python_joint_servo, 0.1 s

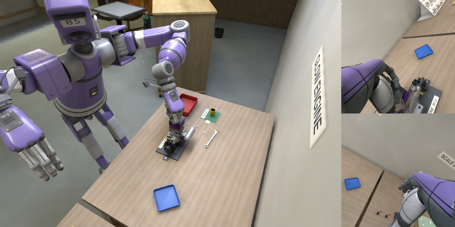R joints 28 112 21 105 105 -72 23, 447 -381 385, 0 0 -100, 100 0 0, 96, tips 15 -12 123, 21 106 124, 4 106 125, -13 107 122. L joints 129 48 -107 125 61 -60 66, 479 91 157, -1 0 -100, -94 35 1, 0, tips 18 -36 106, 21 -56 109, 6 -45 63, -10 -43 56. Torso joints 441. Base. Camera 876 -426 796, -46 58 -68, 79 61 -1
right.servo_j([0.496, 1.963, 0.366, 1.828, 1.834, -1.254, 0.398])
right.gripper.move(0.096)
right.move_thumb(0.015, -0.012, 0.123)
right.move_index(0.021, 0.106, 0.124)
right.move_middle(0.004, 0.106, 0.125)
right.move_ring(-0.013, 0.107, 0.122)
left.servo_j([2.255, 0.844, -1.871, 2.177, 1.059, -1.051, 1.152])
left.gripper.move(0.000)
left.move_thumb(0.018, -0.036, 0.106)
left.move_index(0.021, -0.056, 0.109)
left.move_middle(0.006, -0.045, 0.063)
left.move_ring(-0.010, -0.043, 0.056)
torso.move(0.441)
base.move(0.000, 0.000, 0.000)

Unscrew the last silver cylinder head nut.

right.servo_j([0.491, 1.962, 0.364, 1.829, 1.832, -1.249, 0.398])
left.servo_j([2.230, 0.691, -1.846, 2.182, 0.997, -1.415, 1.704])
left.move_thumb(0.019, -0.043, 0.102)
left.move_index(0.021, -0.047, 0.103)
left.move_middle(0.006, -0.044, 0.063)
torso.move(0.442)
